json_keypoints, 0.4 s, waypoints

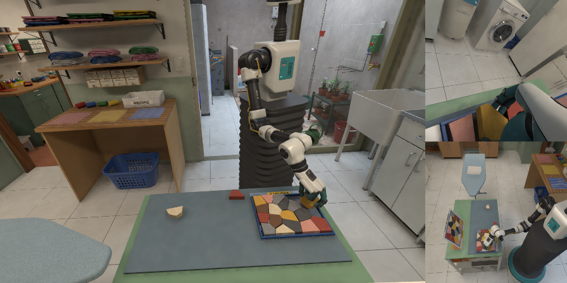R 526 -198 65, -1 0 -100, 94 34 0, 47, tips 16 16 124, 23 79 125, 6 77 125, -10 43 56, -22 42 51. Base. Camera 923 -736 674, -82 29 -49, 36 93 -6
{"arm": {"points": [526.5, -198.4, 184.7, 494.3, -209.4, 64.8, 557.1, -186.7, 64.5], "thumb": [16.0, 16.1, 124.3], "index": [23.2, 78.7, 125.2], "middle": [5.9, 77.1, 125.0], "ring": [-10.0, 43.1, 56.1], "little": [-21.9, 42.2, 50.8]}, "base": [0.0, 0.0, 0.000]}

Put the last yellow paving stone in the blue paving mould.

{"arm": {"points": [520.7, -203.3, 170.9, 495.5, -211.7, 51.0, 544.7, -194.0, 50.8], "thumb": [16.0, 29.1, 123.3], "index": [22.7, 71.5, 124.4], "middle": [6.5, 70.2, 123.1], "ring": [-10.1, 43.4, 56.1], "little": [-21.5, 42.2, 50.7]}, "base": [0.0, -0.1, 0.001]}
